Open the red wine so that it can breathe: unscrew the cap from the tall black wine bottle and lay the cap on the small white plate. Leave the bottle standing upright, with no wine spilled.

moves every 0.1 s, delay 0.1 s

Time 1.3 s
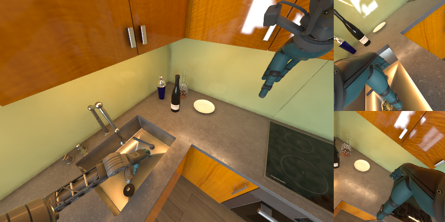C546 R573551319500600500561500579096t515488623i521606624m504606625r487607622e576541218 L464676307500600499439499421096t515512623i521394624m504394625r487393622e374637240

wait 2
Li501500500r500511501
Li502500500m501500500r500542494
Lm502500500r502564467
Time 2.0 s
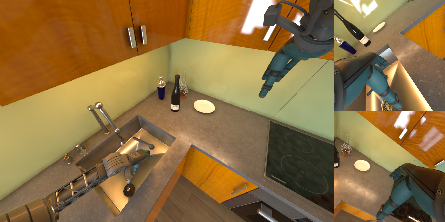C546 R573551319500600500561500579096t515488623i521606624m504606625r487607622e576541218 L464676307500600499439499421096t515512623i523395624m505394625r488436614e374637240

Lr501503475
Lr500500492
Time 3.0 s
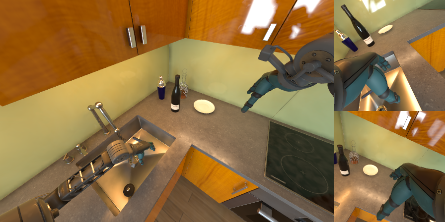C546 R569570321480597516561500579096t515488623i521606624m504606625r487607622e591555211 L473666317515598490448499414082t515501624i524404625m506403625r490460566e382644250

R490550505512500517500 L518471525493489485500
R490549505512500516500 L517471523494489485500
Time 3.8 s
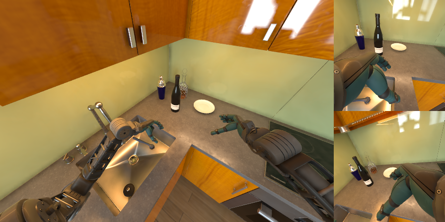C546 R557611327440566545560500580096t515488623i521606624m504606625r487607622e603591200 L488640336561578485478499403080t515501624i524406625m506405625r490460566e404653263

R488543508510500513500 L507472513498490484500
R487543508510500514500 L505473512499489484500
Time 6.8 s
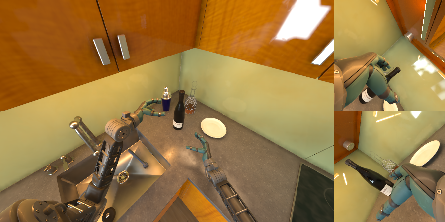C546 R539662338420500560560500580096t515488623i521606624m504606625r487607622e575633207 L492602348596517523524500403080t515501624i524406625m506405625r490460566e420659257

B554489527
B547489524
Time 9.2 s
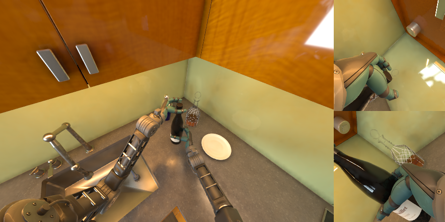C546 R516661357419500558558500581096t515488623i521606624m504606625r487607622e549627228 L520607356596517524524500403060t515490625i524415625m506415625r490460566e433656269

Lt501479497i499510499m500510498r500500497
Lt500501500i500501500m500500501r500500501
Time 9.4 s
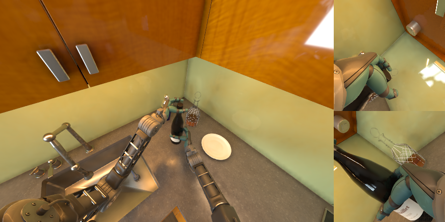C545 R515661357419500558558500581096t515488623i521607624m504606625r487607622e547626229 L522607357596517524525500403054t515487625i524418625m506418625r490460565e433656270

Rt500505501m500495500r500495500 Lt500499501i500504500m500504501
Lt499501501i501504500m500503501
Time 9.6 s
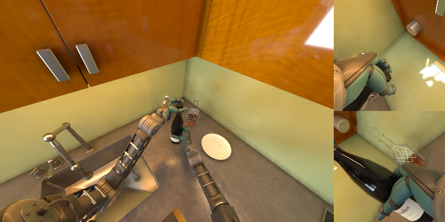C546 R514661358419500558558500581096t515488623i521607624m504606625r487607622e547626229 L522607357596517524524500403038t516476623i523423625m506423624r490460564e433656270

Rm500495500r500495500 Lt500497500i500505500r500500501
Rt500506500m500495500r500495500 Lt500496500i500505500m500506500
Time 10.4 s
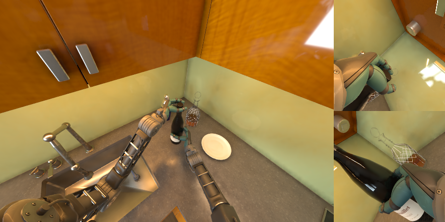C546 R515661358419500558558500581084t515502624i521607624m504596625r488597621e547626229 L522607357596517524525500403026t515474625i524433625m506433626r490460566e433656270

Rt500509500i500495502m500497500r500499500 Lt500495500i500505500m500505500
Rt501524499i500486504m500491500r500496501 Lt500495500i500505500m500506500
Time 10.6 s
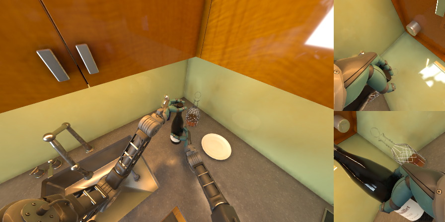C546 R514661358419500558558500581083t515504624i521607624m504597625r487598621e547626229 L522607357596517524525500403021t515471625i524435625m506436626r490460566e433656270

Rt502538494i499477505m500486499r500494501 Lt499495500i500499500m500500499
Rt503543492i499476505m500486500r500493501 Lt499495500i500498500
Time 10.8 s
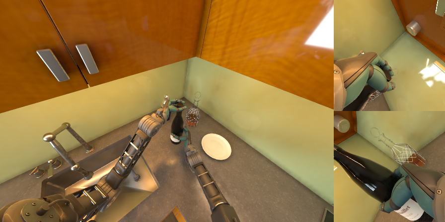C546 R514661357419500558558500581081t515505624i521605624m504596625r487598622e547626229 L522607357596517524525500403015t516468625i524437626m506438626r490460566e433656270

Rt503544490i499476504m500485499 Lt500495500
Rt503544490m500485499 Lt500495500
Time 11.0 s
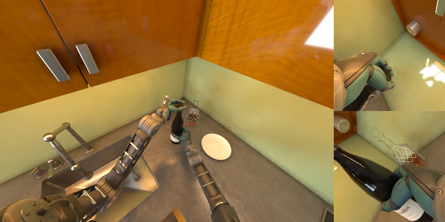C546 R515661358419500558558500581078t515506624i521603625m504595625r487597622e547626229 L522607357596517524525500403013t515465625i524436625m506438625r490460566e433656270

Lt501494498i499504499m500503499
Ri500478504 Lt502480492i498511497m499511496r500500498
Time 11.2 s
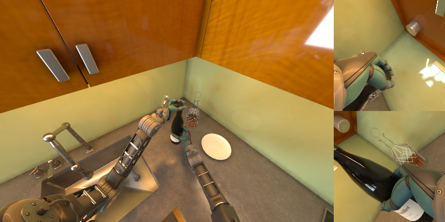C546 R515661358419500558558500581078t515506624i521602625m504595625r487596622e547626229 L522607357596517524524500403013t515464625i524436626m506437625r490460566e432656270

Lt504469484i497517494m499517492r500500497
Lt503474487i498513495m499514493r500500497
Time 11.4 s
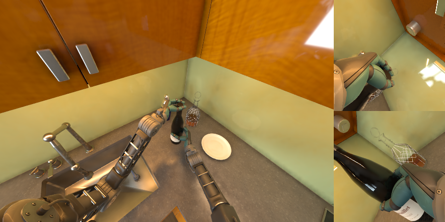C546 R515661358419500558558500581078t515506624i521602625m504595625r487596622e547626229 L522607357596517524524500403008t515462624i523438625m506438625r490459565e432656270

Lt503472486i498513496m500513494r500500497
Lt503470484i498513495m499514493r500499498
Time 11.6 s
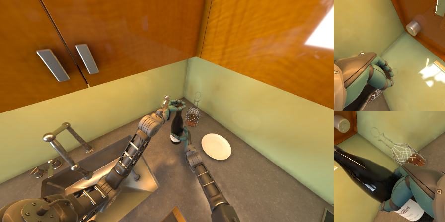C546 R514661357419500558558500581079t515505624i521603625m504594625r487596622e547626229 L522607357596517524524500403003t516459623i523441624m506441624r490458563e432656270

Lt504468483i498513495r500499498
Lr500499498
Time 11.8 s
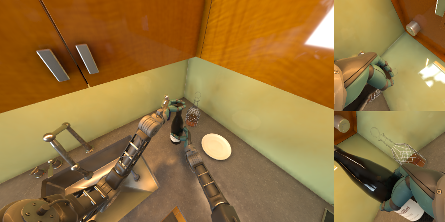C546 R514661357419500558558500581079t515505624i521603625m504594625r487596622e547626229 L522607357596517524524501403002t516459623i523441624m506442624r490457561e432656270

Li498513495r500499498
L500500500499499500500
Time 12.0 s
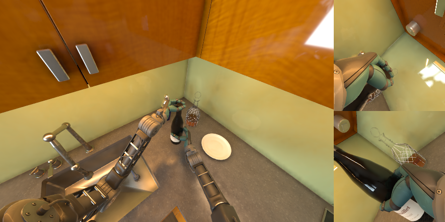C546 R514661357419500558558500581079t515505624i521603625m504594625r487596622e547626229 L522607357596516524524501403001t515458622i523442623m505442624r490456560e432656270

L500500500499495500500e505500499
L500500501499490500500e508501498
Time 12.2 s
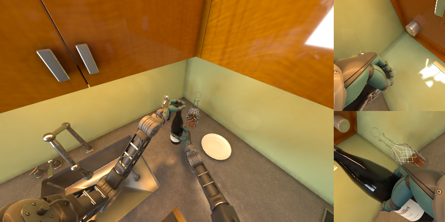C546 R514661358419500558558500581079t515505624i521603625m504594626r487596622e547626229 L522607357596516525525501403000t515458622i524443623m505442624r490454559e433656270

L500500501499486500500e514501495
L500500501498482500500e519501494
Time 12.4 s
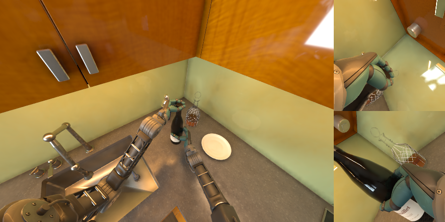C545 R514661358419500558558500581078t515505624i521603625m504594626r487596622e547626229 L522607357594517531531501405000t515458622i524444623m505442624r490454559e434656269

L501500501498479500500e522500496
L501500502499476500500e523498501
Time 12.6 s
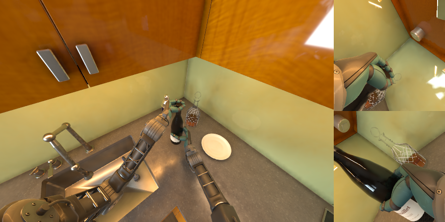C546 R514661357418500558558500582079t515505624i521603625m504594626r487596622e547626229 L522607358589517542542501409000t515456622i524444623m505442624r490454560e437657268

L500500502499472499500e523494509
L500500502499470499500e523488518
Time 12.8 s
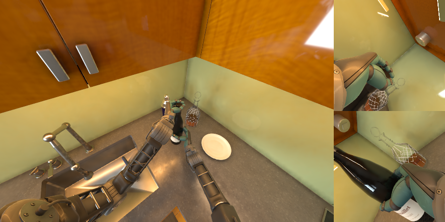C545 R514661357418500557557500582079t515505624i521603625m504594626r487596622e547626229 L521607359581517556557501417000t515456622i524445623m505442624r490453560e441656268

L500499502499468499500e524483526
L500499503499468498500t504472484m501514492e526478531
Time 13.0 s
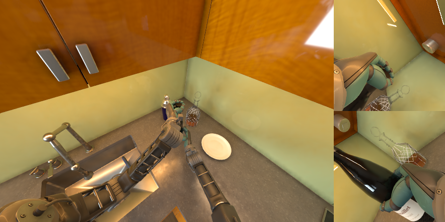C546 R514661357418500557557500582078t515505624i521603625m504594626r487596622e547625229 L521607360568517572573501431000t515456622i524445623m505442624r490454560e445654272

Rt504546490i499479504m501487499 L499499503499468498500e532477526
L499499503499469499500
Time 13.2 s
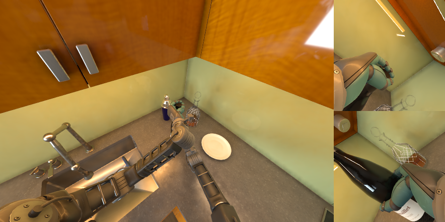C546 R514661357418500558558500582078t515505624i521602625m504594626r487596622e547626229 L520607361549517585586501450000t516457622i524445623m505442624r490454560e450650278

L500499502500469498500
L500499501500469498500
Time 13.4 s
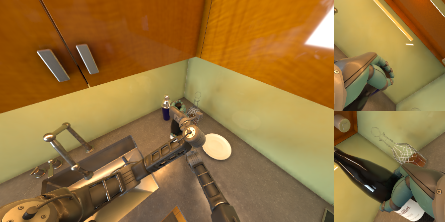C546 R514661357418500558558500582078t515505624i521602625m504594626r487596622e547626229 L519607362529518594596501471000t516457622i524445623m507443624r490454559e458646281

L499499502500470499500e539470509
L499498502501471498500e539468506
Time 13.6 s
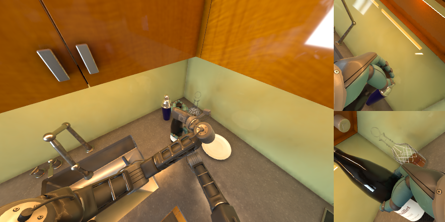C546 R514661357418500558558500582078t515504624i521602625m504594626r487596622e547626229 L518607362506518598600501493000t516457622i524445623m507443624r490454559e467641282

L498497502501474498500e541472493
L500498500501481499500t503477489i498507497m498510494e538477485
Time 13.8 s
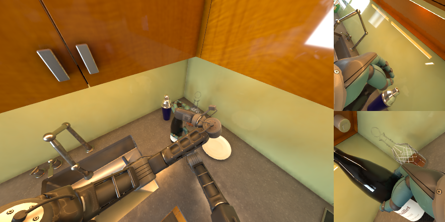C546 R514661357418500558558499582078t515504624i522602625m504594626r487596622e547626229 L516607362485517597599501515000t516457622i524445623m507443624r490454559e475634283

L500498500501490499500t501492497i499502499m499504498r500501500
L500498501501496499500t500501500i500499500m500499500r500500501
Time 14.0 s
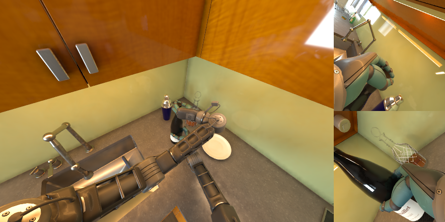C546 R514661357418500558558499582078t515504624i522602625m504594626r487596622e547626229 L516607362470518594595501530000t516457622i524445623m507443624r490454559e484629280

Lt500503500i500497500m501497500r500500501
Lt500504499i500495500m501496499r500500501
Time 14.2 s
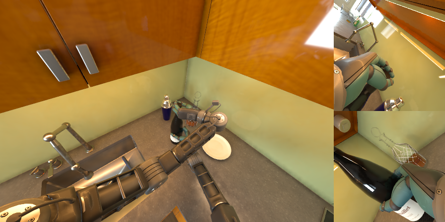C546 R514661357418500558558499582078t515504624i522602625m504594626r487596622e547626229 L516607362467517593594501533001t515459622i524444623m507441624r490454559e485627280

L500499500t500515501i500486502m500489500r500501501
Lt500518501i500483502m500488500r500504504
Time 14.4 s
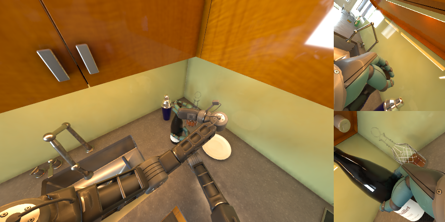C546 R514661357419500558558499581078t515504624i521602625m504594626r487596622e546626229 L516607362467517593594500533006t515462622i524442623m508439624r490454560e485627280

Lt500517502i499490502m499492501r500504504
Lt500506501i499498501m499498501r500505507
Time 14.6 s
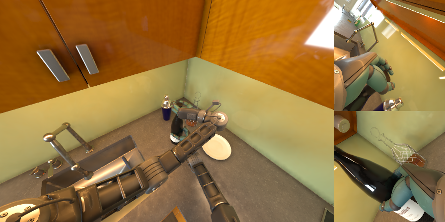C546 R514661357419500558558500581078t516505624i521602625m504594626r487595622e547626229 L516607362467517593594500533026t515472623i524431625m508431624r490455561e485627280

Lt500500501m499501501r500504506
L499501501500501500500t500504500i500495500m499494500r500503506
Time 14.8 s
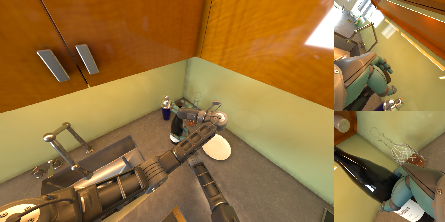C546 R514661358419500558558500581078t516505624i521602625m504594626r487595622e546626229 L516607362467517593594500533037t515480624i524428625m507428625r490459564e485627280

Rt504546490i498480503m500487499 L499500500500505500500t500512500i500487500m500487500
L500500500500511500500m500488500r500501503e484516501
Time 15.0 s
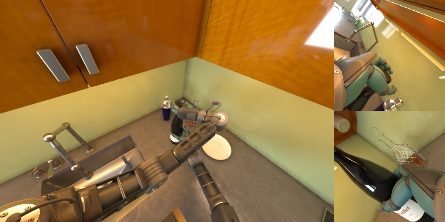C546 R514661358419500558558500581078t516505624i521602625m504594626r487595622e546626229 L516607362468517593594500533036t515479624i524428626m506428625r490461568e485627280

L501500500500518500500e472523506
L500500501499523501500e463526508
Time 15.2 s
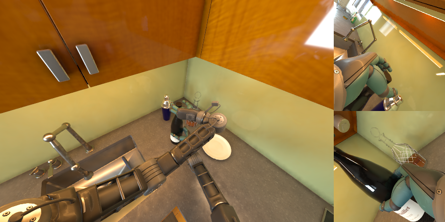C546 R514661358419500558558500581079t516504624i521604625m504593626r487595622e546626229 L516607362475517595597500526055t515488624i524418626m506418625r490462569e482631279

L500501500496529501500e458528504
L501501499493534502500r501500500e454527502
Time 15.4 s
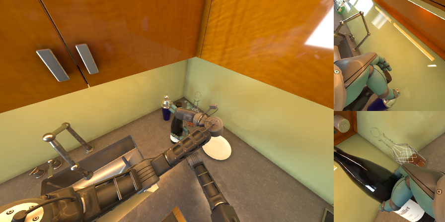C546 R514661358419500558558500581079t516504624i520604625m504593626r487595622e547626229 L517607362491518598600500509059t515491624i524416626m506416625r490462570e475636281

L501501497491536504500r501499500
L499500496491536506500r500499499e452518503
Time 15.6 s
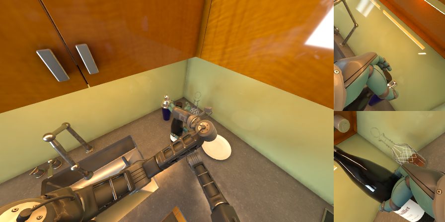C546 R514661358419500558558500581079t516504624i520604625m504593626r487595622e547626229 L518607362515523596599501484060t515491624i524416626m506416625r490462570e465642281

L497500495490535508500r500499499e451512507
L495499496491535510500r499498497e454507508
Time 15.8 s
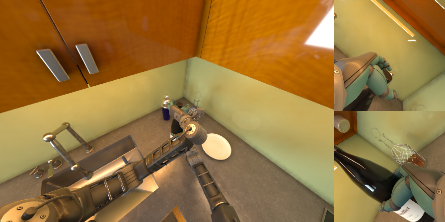C546 R515661357419500558558499581079t516504624i520603625m504593626r487595622e547626229 L519608361539530587591502459060t515491624i524416626m506416625r491462569e455646282

L494498497491536511500e456502509
L493498497492536512500e457496513
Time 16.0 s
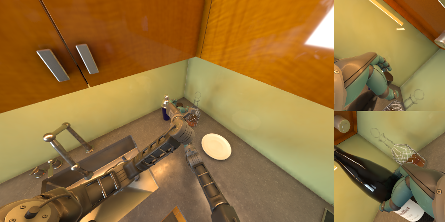C546 R515661357419500558558499581079t516504624i520603625m504593626r487595622e547626229 L519608359557539572577505436060t515491624i524416626m506416625r490461568e445648283

L492497499494536514500e457490517
L493497502496537515500e459484520
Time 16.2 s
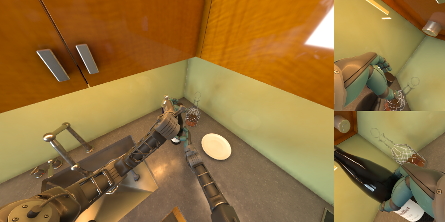C546 R515661357419500558558499581079t515504624i520603625m504593626r487595622e547626229 L518608357570549552557506418060t515491624i524416626m506416625r490460566e436647286

L494496504498538515500e462478523
L496496505500538514500t500495500i500505500m500505500e467474524
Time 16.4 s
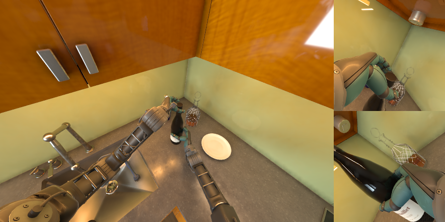C546 R515661357419500558558499581079t515504624i520603625m504593626r487595622e547626229 L517608356576558530531508405060t515491624i524416626m506416625r490460566e427644290

L497497506501539512500e475473523
Rt503547490i500480504r501496500 L499498507502538511500i500501500m500502500
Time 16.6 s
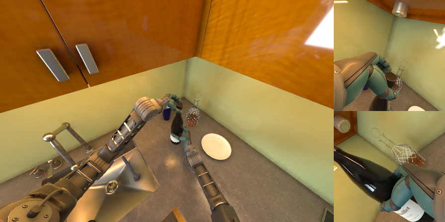C546 R514661357419500558558499581079t515504624i520603625m504593626r487595622e547626229 L516607356575566509502510401059t515490624i524417626m506417625r490460566e420639295

L499498506503531507500t501485498i500506499m500507498r500500498
L500498504502522504500t500495500i500503500m500503500r500500499
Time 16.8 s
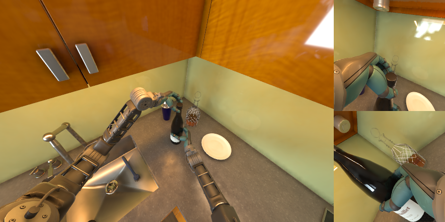C546 R514661357419500558558499581079t515504624i520603625m504593626r487595622e547626229 L516607356568572489473511404052t515487624i524420626m506420625r490460566e417633300

L500500503501512502500t500502500i500501500m500500501
L500500502m500497501r500500501
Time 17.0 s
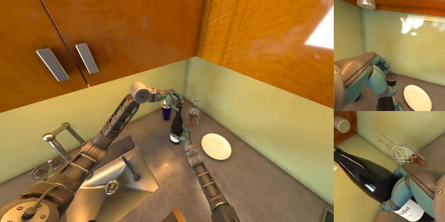C546 R514661357419500558558500581079t515504624i521603625m504593626r488595622e547626229 L516606357564574479456512411040t516479623i524423625m506424624r490460565e416629303

Li500498500
hold
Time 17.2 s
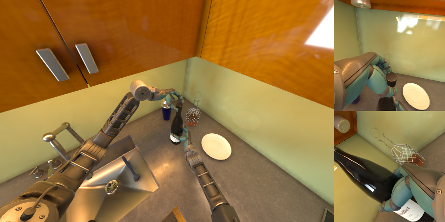C546 R514661357419500558558500581079t515504624i521603625m504593626r488595622e547626229 L516606357562575477453512413047t515484624i524422625m506421626r490460565e417629303

hold
Le512508496
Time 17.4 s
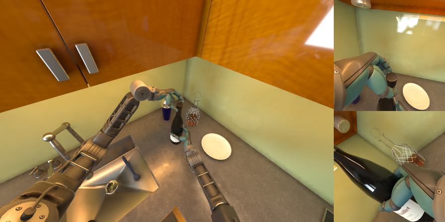C546 R514661357419500558558500581079t515504624i521603625m504593626r488595622e547626229 L516606357562575477453512413050t515486624i524421625m506421625r490460566e417629303

Le524515492
L501500500e530517490
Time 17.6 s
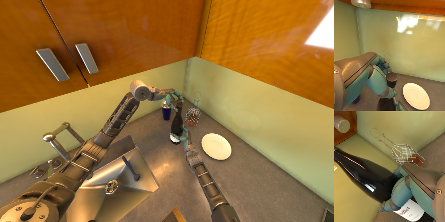C546 R515661357419500558558500581079t515504624i521603625m504593626r488595622e547626229 L515606357562575477453512412050t515486624i524421625m506421625r490460566e419630302

Le531515490
Le531513490
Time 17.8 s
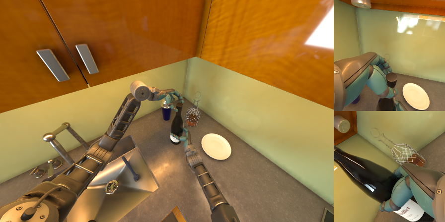C546 R514661357419500558558500581079t515504624i521603625m504593626r488595622e546626229 L516607357563574477453512412050t515486624i524421625m506421625r490460566e425634300

Le532511490
Le532509490
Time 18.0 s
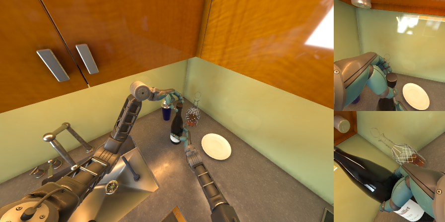C546 R514661357419500558558500581079t515504624i521603625m504593626r488595622e547626229 L516607357563574477453512412050t515486624i524421625m506421625r490460566e432637298

Le524505492
hold
